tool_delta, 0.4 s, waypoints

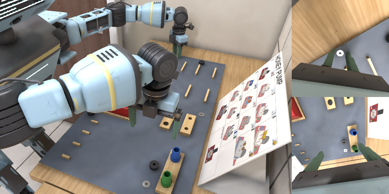R 27 471 458, 0 100 0, 93 0 -36, 110. L 172 605 1132, 0 100 0, 39 0 -92, 35. Base. Camera 626, 1 62 78, 100 -1 0

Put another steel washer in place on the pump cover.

R500500500 L500500502500500500481 B500500500
